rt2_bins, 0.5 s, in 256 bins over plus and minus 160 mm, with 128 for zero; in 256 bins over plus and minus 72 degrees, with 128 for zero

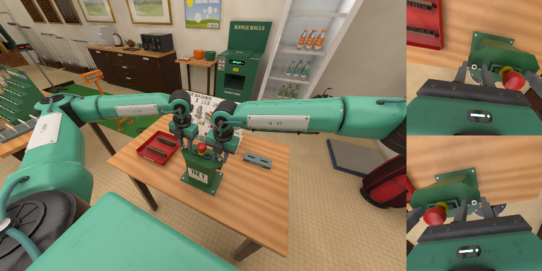R 471 130 204, 1 0 -100, 0 -100 0, 33. L 470 290 204, 0 0 -100, 0 -100 0, 33. Base. Head 26 42. Camera 130 39 640, 67 32 -67, 44 -90 0

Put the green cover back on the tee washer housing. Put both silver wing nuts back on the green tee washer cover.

0 128 128 128 128 128 128 148 128 128 129 128 128 128 148 128 128 128 128 128
